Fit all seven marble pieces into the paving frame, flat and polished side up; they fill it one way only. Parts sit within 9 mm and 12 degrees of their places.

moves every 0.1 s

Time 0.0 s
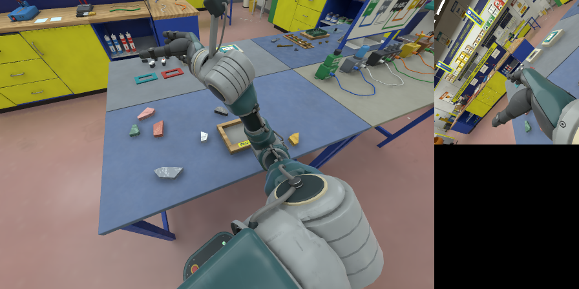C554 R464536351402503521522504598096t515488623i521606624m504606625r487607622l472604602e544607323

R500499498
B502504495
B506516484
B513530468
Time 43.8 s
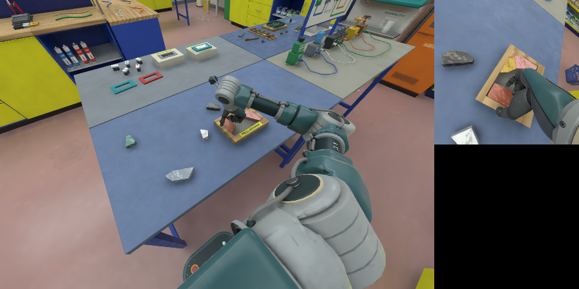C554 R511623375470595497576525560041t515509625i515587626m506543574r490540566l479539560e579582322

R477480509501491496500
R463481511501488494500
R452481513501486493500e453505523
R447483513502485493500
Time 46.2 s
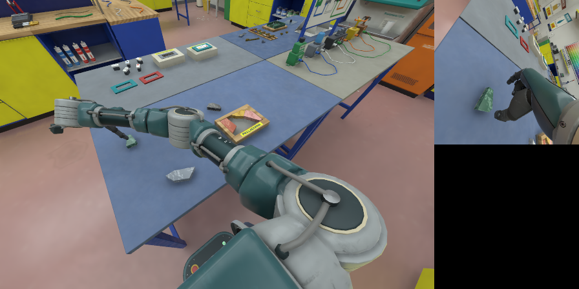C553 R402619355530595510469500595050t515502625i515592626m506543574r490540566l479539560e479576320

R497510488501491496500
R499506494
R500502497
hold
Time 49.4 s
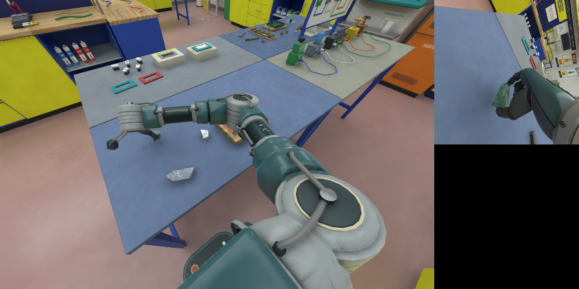C554 R431621355522594526424500565037t515511624i515583625m506544564r490541557l478541552e522577339

R547494503500481500500
R547495503499481500500m500501499r500501499l500500499
R547495503499481500500
R547496503500481500500
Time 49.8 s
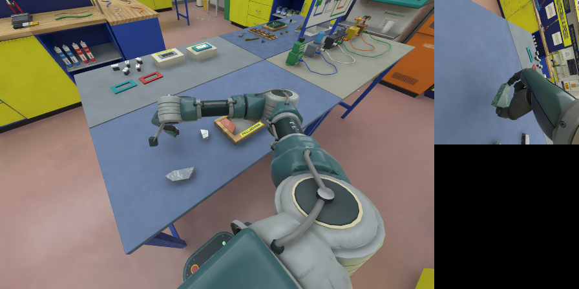C554 R451619357514594532409500541038t515511625i515583625m506545563r490542556l478542551e549574338

R547496504500481499500
R547496504499482499500
R547497504499482500500
R547497504500481500500
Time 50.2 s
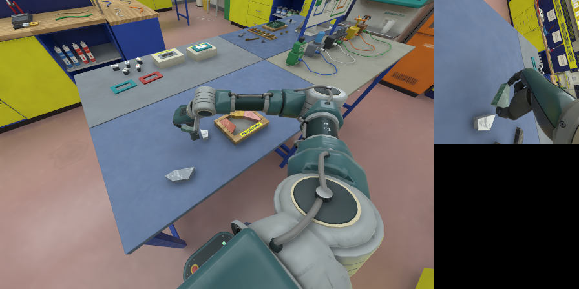C554 R470618359505594534401500515038t515511625i515583626m506545563r490543556l478542551e573566330

R548497504500481500500
R548498504499481500500
R548500504499481499500
R547500504500481499500
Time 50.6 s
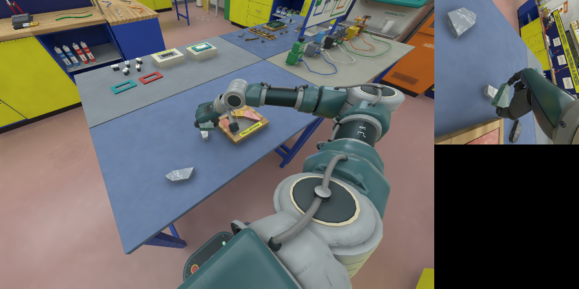C554 R490617361496594534401501486038t515511625i515583626m506545563r490543556l478542551e590559319

R547500505500481500500
R548500504499481500500
R547500504500481500500t499515499
R545501504500481499500
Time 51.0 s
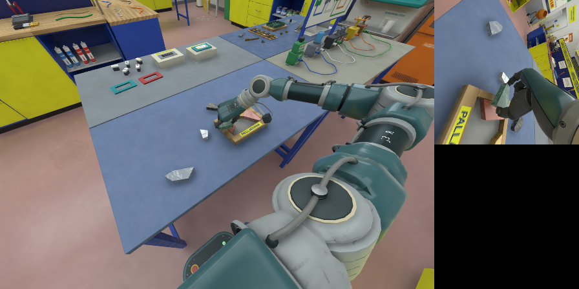C554 R510617364486594532408500460038t515511625i515583626m506545563r490543556l478542551e598553310

R537503503500480499500
R528504502499481499500
R518505501499484499500
R511504500500488499500
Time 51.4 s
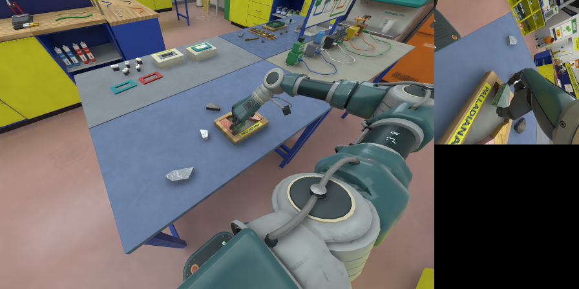C554 R522619365478594527422500437038t514511625i515583626m506545563r490543556l478542551e599552309

R505502499500493500500
hold
R500500498
R500500498500500499500
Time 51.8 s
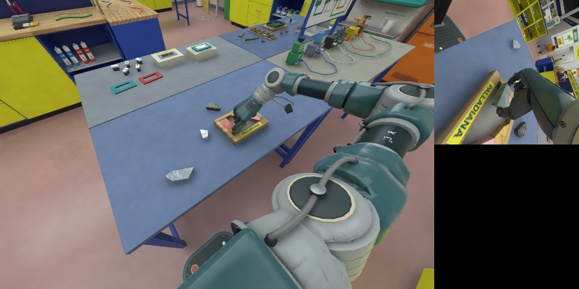C554 R524620365476594526426500433038t514511625i515583626m506545563r490543556l478542551e598553310

Rt501515498
hold
R499499498
R500502497501501501500
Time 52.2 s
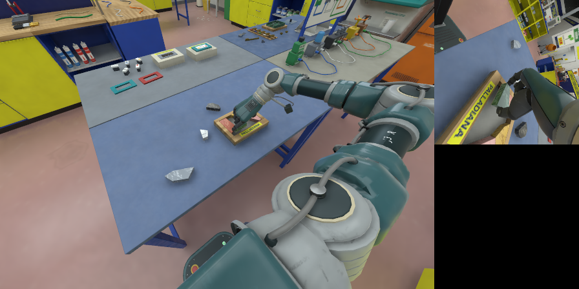C554 R524620365477594526426500433038t514512624i515583626m506545563r490543556l478542551e598553310

R501505496
R501505497500501501500
R500504498
R500504499
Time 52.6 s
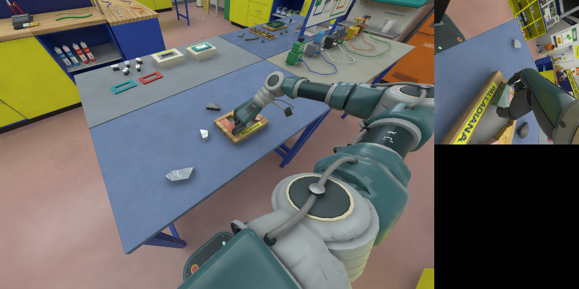C554 R524622365476593526425499434038t514512624i515583626m506545563r490543556l478542551e598553309

R500505499500500501500
R499505498495500504500
R498505497490500508500
R499505498488500510500t502515499
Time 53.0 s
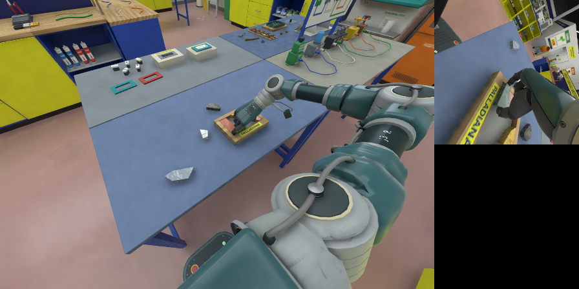C554 R523625364470594519426490434038t514512624i515583626m506545563r490543556l478542551e597554311

R500505499489500509500t502511499i501489499
R500503499494500505500t500504500i500496500
R500501498498500502500t500499500i500501500
R500499498t500499500i500501500
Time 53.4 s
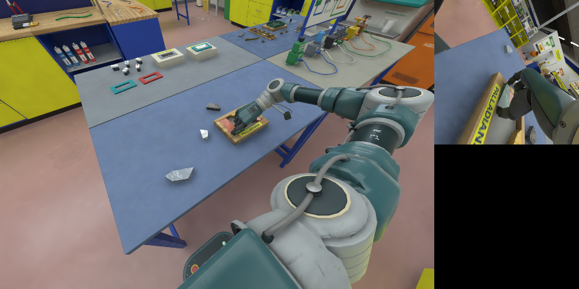C554 R523626364462592510427477436040t514510624i515584626m506545563r490543556l478542551e595556313

Rt500498500i500502500
Ri500502500
Rt500497500i500503500
Rt501497500i500502500m500499504r500498502l500499501
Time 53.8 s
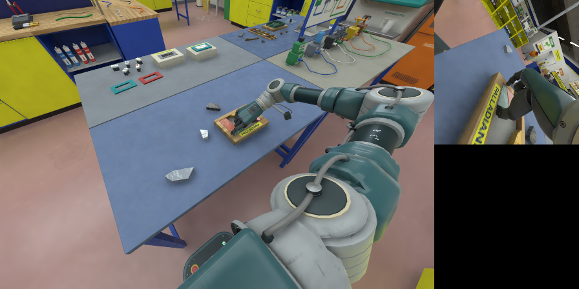C554 R523626364462592509427477436043t514508624i515587626m506545563r490543556l478542551e595556313

Rm500499506r500498506l501498505
R497499496m500500506r500500505l500499504
R495499494m500500506r500500503l501499503
Rm500499505r500500502l500500502
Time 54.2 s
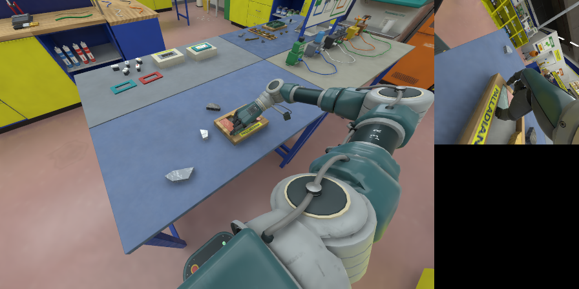C554 R522626363462592510427477436046t515506624i515588626m506544570r490541561l478540555e595556313

Rm500499504r500500502
Rr500500502l500500502
Rr500500502
R499498498r500500502l501500502
R500492499
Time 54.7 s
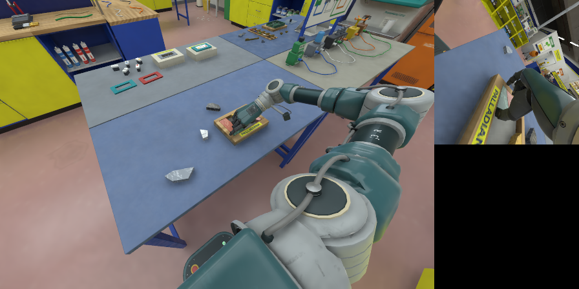C554 R522626363462592509427477436045t515505624i515588626m506543574r490541564l478540558e595556313

R500484499501498500500r500499501
R495478495502492500500r500499501
R487474488503487500500t500502500i500498500m500500501r500499501l500499501
R475474478504484501500t500504500i500496500r500500501
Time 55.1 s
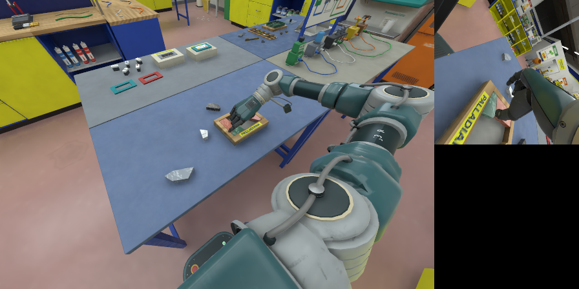C554 R518616360461592508436479426044t515506624i515587626m506543574r490540566l479539559e595555313

R466476469504484501500t500504500i500496500
R461481464504484501500t500504500i500496500
R460488463504484501500
R459494464504484501500t501507500i501493500m500500498r500500498l501501499e487505515
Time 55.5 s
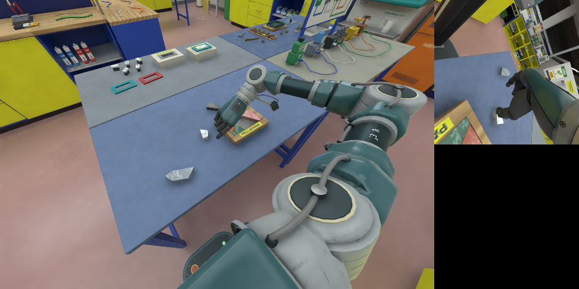C554 R502610345458591504456484412037t515511624i515582626m506543574r490540566l478539559e593557316

R459497464504484501500t501500500i500499500m500501500r500500501l501500500e483506517
R459499463504484501500t500499500i500501500m500500501r500500501e479508519
R460503463504484501500t500498500m500500501r500500501l500500501e476510520
R460505463504484501500
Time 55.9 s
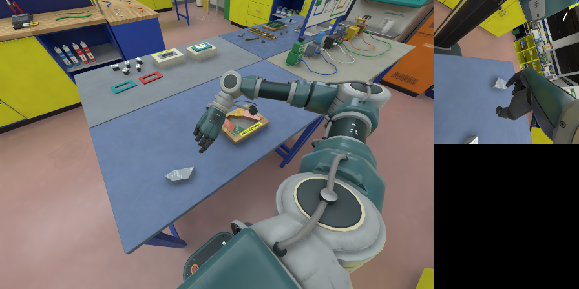C554 R485610330457590500478489403036t515511624i515582626m506544575r490540566l479539560e584560324

R461508463504484501500
R461512464504484501500
R463515466504484501500
R469516471505484501500e464512516
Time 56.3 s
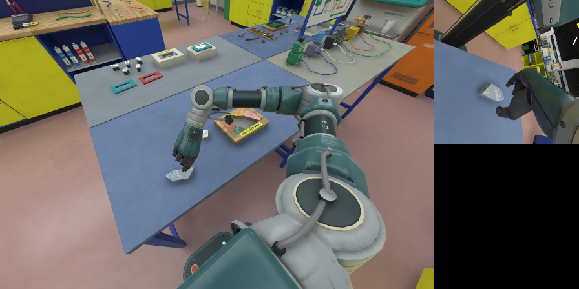C554 R470616315457590495502495400036t515512624i515582626m506544575r490540566l479539560e568566333

R477516478505484501500e468510512
R486514486503487501500e476506508
R493512492502490501500e486506504
R498507497
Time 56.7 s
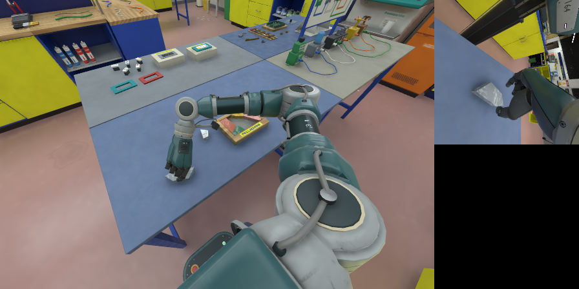C554 R465622310457590491520500402036t515512624i515582626m506544575r490540566l479539560e558569337

hold
hold
hold
R502506499
R503513499500499500500t500502500i500498500
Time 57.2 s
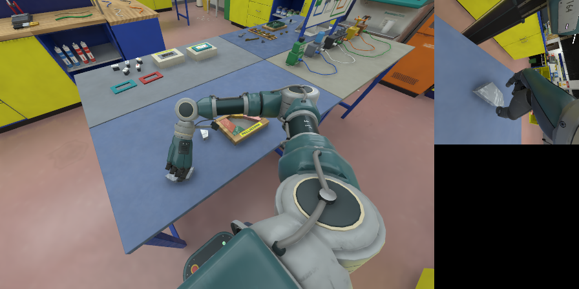C554 R465623310457590491520500402036t515512624i515582626m506544575r490540566l479539560e557570337

R503516499t500505500i500496500m500500499r500500499l500500499
R501515499t500502500i500498500m500500499r500500499
R500513499t500504500i500495500m499500500r499500500
R500509499t500504500i500495500m500500501r500500501
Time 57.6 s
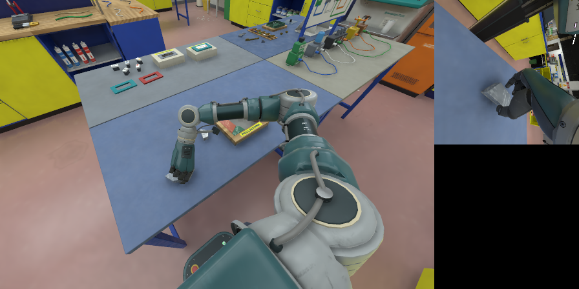C554 R466629311456590491521500402031t515515624i515578626m506544574r490540566l479539559e557573336

Ri500495500l500500501
Rt500504500i500494500
Rt500504500i500499500
Rt499500500i500498500
Rt500505499i501493499m500500499r500500499l501500499
Rt500511498i501487497m500500497r500500497l501500497
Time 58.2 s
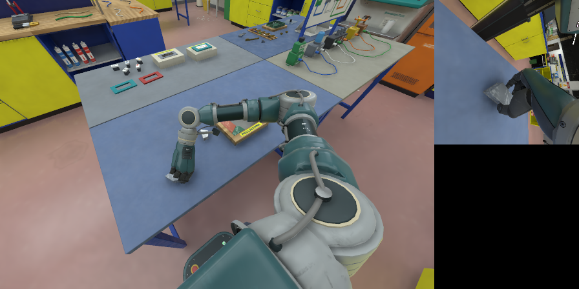C554 R466630311457590491521500402025t515519625i515574626m506544574r490540566l479539560e557573336

Rt501515497i502484496
Rm500500497r500500497l501500497
R500499499t501515497m500500497r500500497l501500497
R503494501501501500500m500500497r500500497
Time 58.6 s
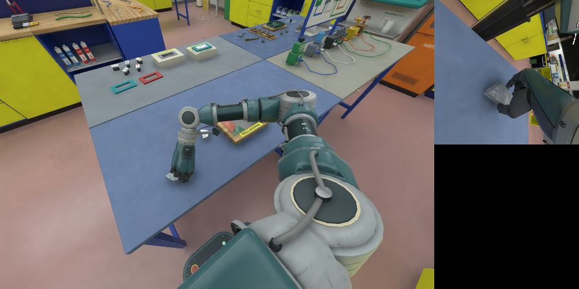C554 R466630311457590491520500402024t515519624i515572625m506544570r490540562l479539555e557573336

R506488505501502500500t501515497m500500497r500500497l500500498
R513485511500505500500m500500497r500500497l500500498
R520484518500507500500
R529485526500508500500i501485497m500500497r500501497l500501498e532484489
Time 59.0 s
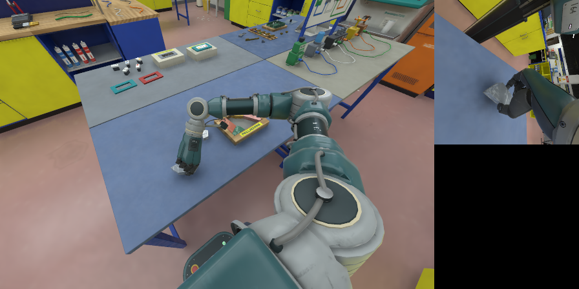C554 R472624317456590495513500401024t516520624i515573625m506544567r490540559l479539553e564570334

R535486532500509500500e532482487
R538488536500509500500m500500497
R539490537500508499500
R539492537500508499500m500501498r499501499l500501499
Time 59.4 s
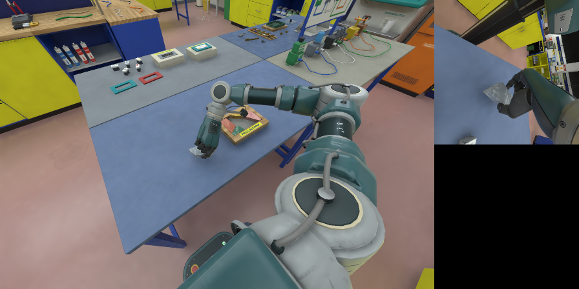C554 R488620333456590500500500400024t516520624i515573625m506544563r490541557l479540552e578563328

R538493537501509500500
R539494536501509500500
R539495536500508499500r500502499l500501500
R539496537500508499500
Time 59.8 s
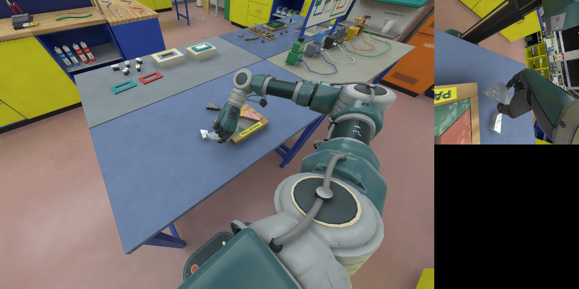C554 R505618350456590505488500401024t516520624i515573625m506545562r490542556l478542551e586560322

R538497537501509500500
R539498536501509500500
R539498536500508499500
R539499537500508499500
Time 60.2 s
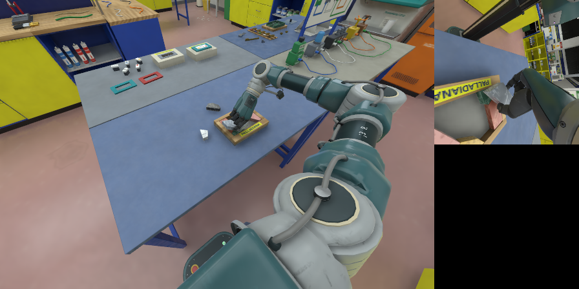C554 R521617366457590511475500403024t516520624i515573625m506545562r490543556l478542551e588559320

R537501535501509500500
R530503527501509500500
R521503518501508499500e497499504
R511503510501507499500
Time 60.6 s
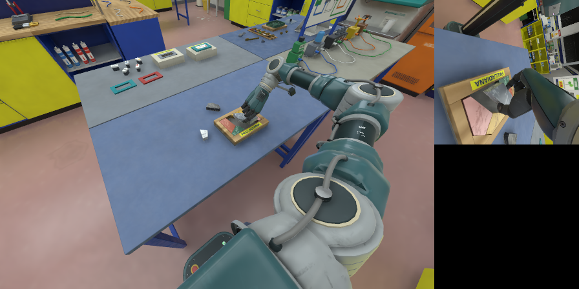C554 R533619378459590516463500407024t516520624i515573625m506545562r490543556l478542551e588559320

R506503506501505499500
R503503501500503499500
hold
hold
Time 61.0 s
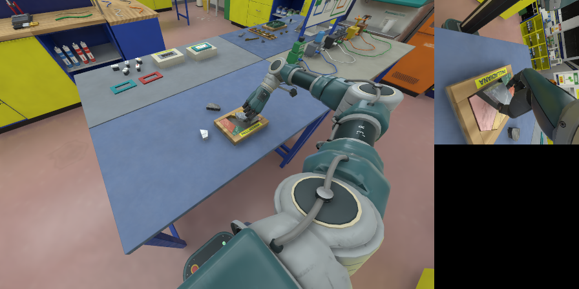C554 R534620379460590518460500408024t516520624i515573625m506545562r490543556l478542551e588559320

hold
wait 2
R499498499t499515497
hold
hold
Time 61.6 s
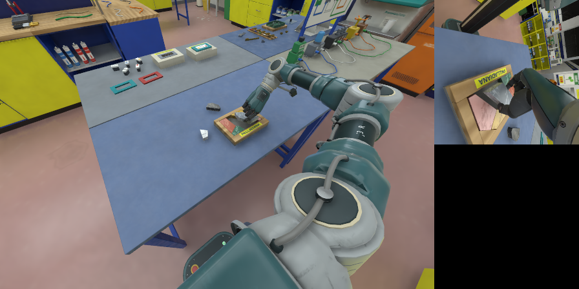C554 R534620379460590518460500408024t515520624i515573625m506545562r490543556l478542551e588559320

hold
R501501498501499502500
R501503499502499503500
R501506499502499502500
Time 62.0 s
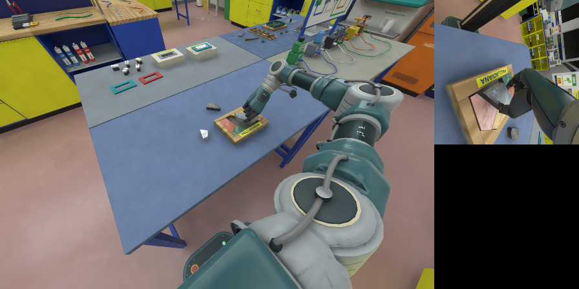C554 R534621379458589519461501408024t515520624i515573625m506545562r490543556l478542551e588559320

R500508498
R501507498503500499500
R503504499506500497500
R504502498508500496500
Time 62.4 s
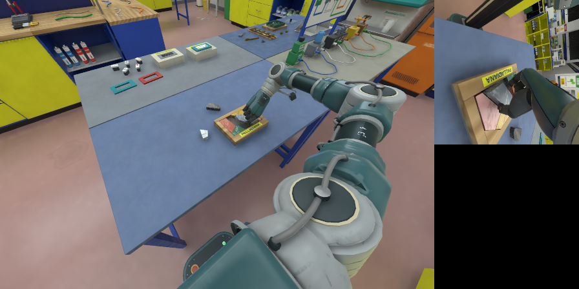C554 R535624379460588524461507408024t515520624i515573625m506545562r490543556l478542551e589559319

R503502498510500495500
R500503496513500493500
R498503494514500492500t501511498i502488498
R498502495510500495500t500504500i500496500
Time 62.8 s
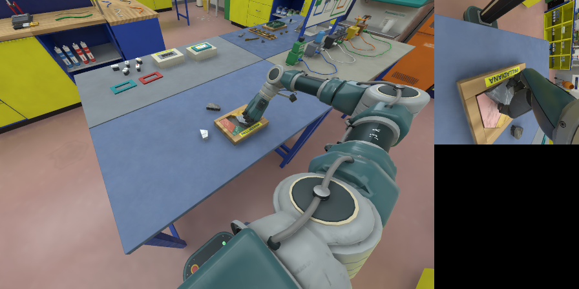C554 R535626379468586539463527411024t515520624i515573625m506545562r490543556l478542551e594556315

Rt500499500i500501500
Rt500499500
Rt500498500i500501500
Rt500498500i500503500m500500501
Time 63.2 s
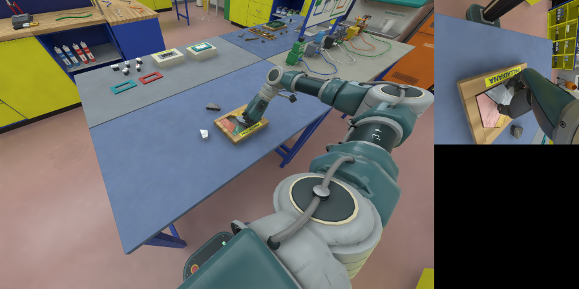C554 R535626379468586541463528412027t515518624i515575626m506545562r490543556l478542551e594556314

Rm500499504r500498504l501498502
Rm500499506r500499503l500499503
Rt500499500i500501500m500500506r500498507l501498505
Rm500500506l500499504
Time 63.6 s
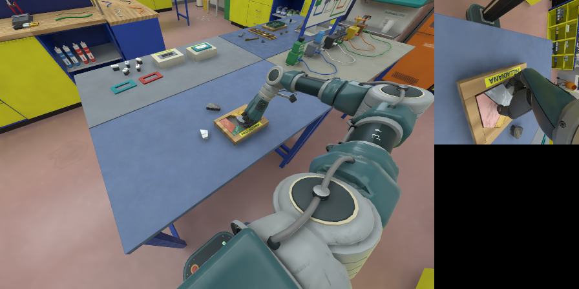C554 R535626379468586541463528412030t515516624i515577626m506544569r490541561l479540555e594556314

R500499499m500500505r500500504
R501498502m500500504r500500502l500500502
R502498504r500500502
R501499503l500500502
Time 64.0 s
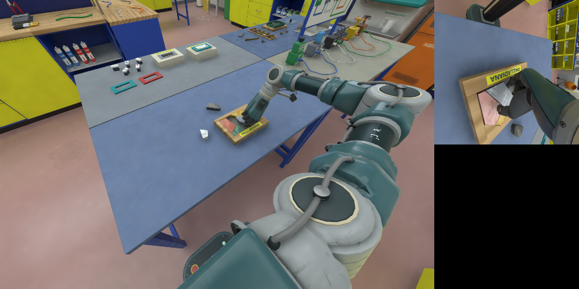C554 R536626380468586540463528411030t515516624i514578626m506544574r490541565l478540558e594556315

Rr500500502
R500499499i501499500l501500501
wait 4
R501500499
Ri500498499
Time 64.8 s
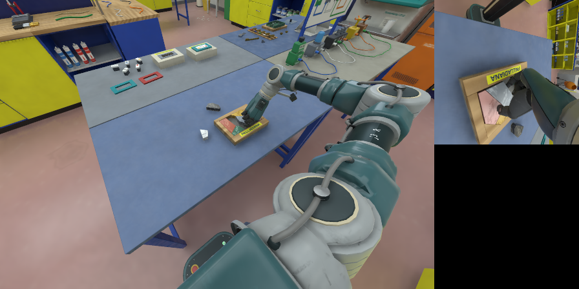C554 R536626381468586541463528412030t515516624i515579626m506544574r490541566l479540559e594556315

hold
hold
R498492497499501500500i500498500
R495483495497503499500
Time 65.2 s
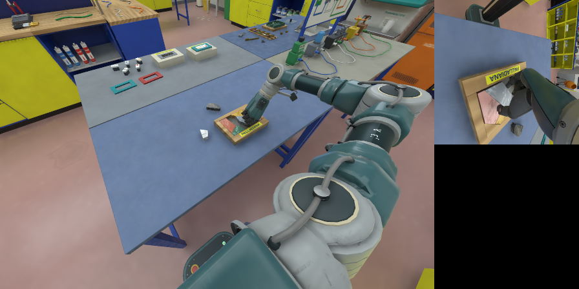C554 R535624380469586540462527412030t515516624i515577625m506544574r490541566l479540559e594556315

R489475495491510496500i500498500
R481472496485517493500t500502500i500498501
R469473496482521492500t500505499i500497500r500500499
R459477494481522492500t500502500i500499500r500499500
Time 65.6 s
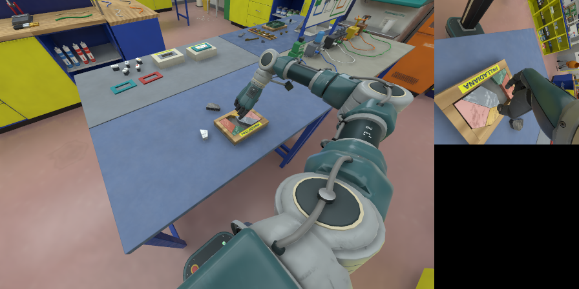C554 R526614378486596525443513419026t515519624i515575625m506544574r490541566l479540559e589557319

R452485491481522492500e470505526
R448492489481521492500
R448499489481521492500
R449506488481522493500
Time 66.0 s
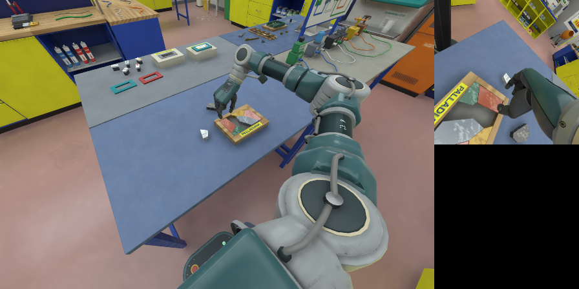C554 R506611373502600499421501438027t515518624i515575625m506544574r490540566l479540559e576560329

R450511488481522493500
R453514489481522492500
R460516491482521492500e469508513
R470517494483521493500
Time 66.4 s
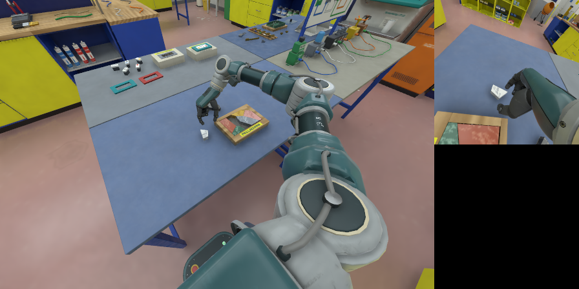C554 R488618368509595469406498466027t515518624i515575625m506544574r490540566l479540559e563564336

R482515496485518494500
R492513497489513495500
R497507498494507498500
hold
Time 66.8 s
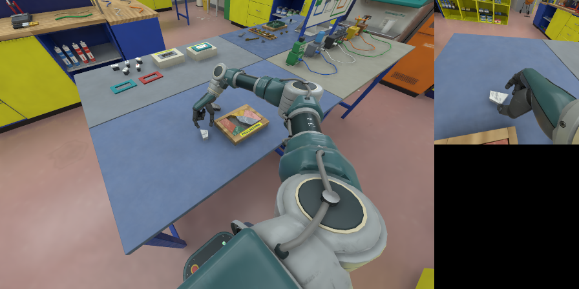C554 R484622367508589454402500482027t515518624i515575625m506544574r490540566l479540559e558567337

hold
R500499499
R500500498
R500505490
R501511483t500503500i500498500
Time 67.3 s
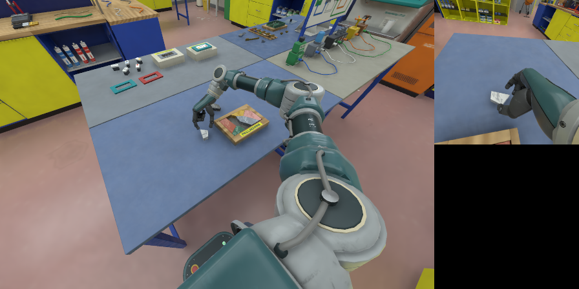C554 R484623365508589455402500482026t515518624i515575625m506544574r490540566l479540559e559568337

R501514486t500504500i500497500r500500499
R501514494t500502500i500499500r500501500
R499512498t500505500i500496500
R499509499i500496500
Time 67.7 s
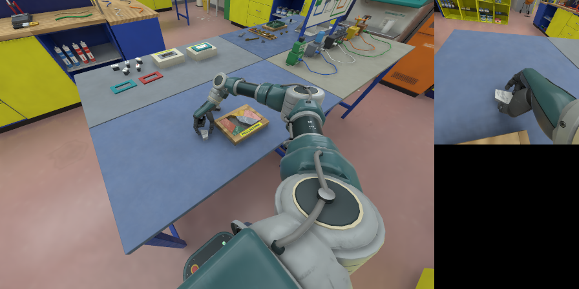C554 R484629363508589455402500482020t515523625i515572625m506544574r490540566l479540559e560570336

Rt500505500i500496500
Rt500505500i500496500
Rt500505500i500496500
R500499498t500499500i500498500
Rt500505499i500495499r500500499
Rt501511497i501490498m500500497r500500497l500500498
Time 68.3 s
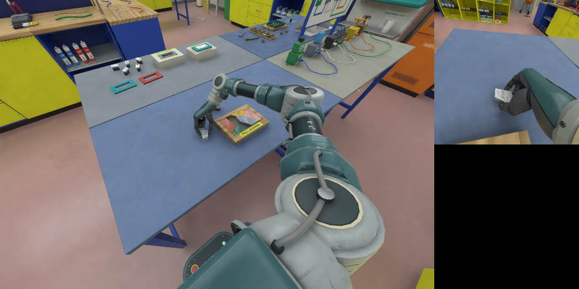C554 R484630363508589455402500482016t515526625i515568625m506544574r490541566l479540559e560570336

Rt501516495i502487496
Rt501514496m500500497r500500497l500500497
R500498499500501499500t501515496i502485496m500500497r500500497
R502492499500505500500m500500497l501501498
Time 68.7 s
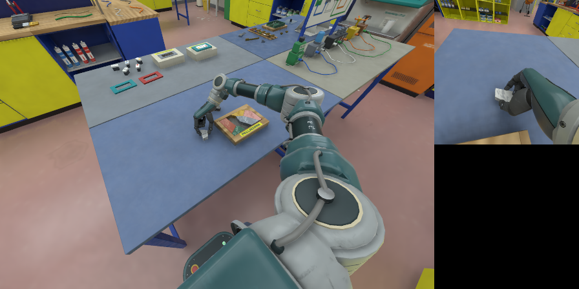C554 R484630363508589455402500482013t515528624i515568625m507544570r490540562l479540556e560570336

R504485499501511500500m500500497r500500497l501501498
R510481500501519500500
R514481501500525500500m500500497r500500497l500500498
R518483502500528501500
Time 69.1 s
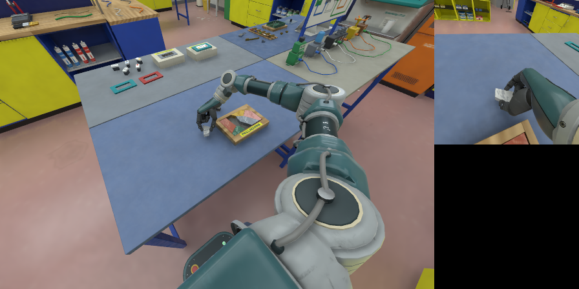C554 R488623364497589454400501508013t515528624i515568625m507544567r491540559l479541554e572566331

R520486502500529501500m500500497r500501497l500500498
R522488502500529500500
R523490502500529500500
R523492502501529500500m500501499r499501499l500501499
